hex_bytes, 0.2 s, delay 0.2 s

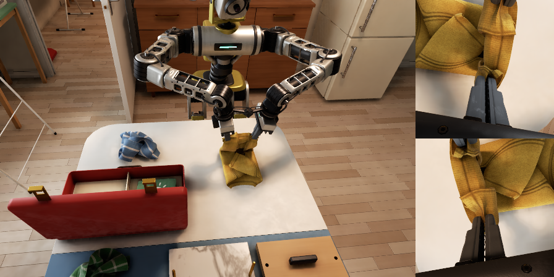R 98 713 773, 17 97 15, 13 12 -98, 4. L 206 715 785, -20 97 11, -8 -13 99, 2. Base. Camera 841, 2 68 73, 100 -3 0

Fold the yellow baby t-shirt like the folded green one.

7D19528B482A8067FBFB97D66B48AF7D97FD809FAC800800800
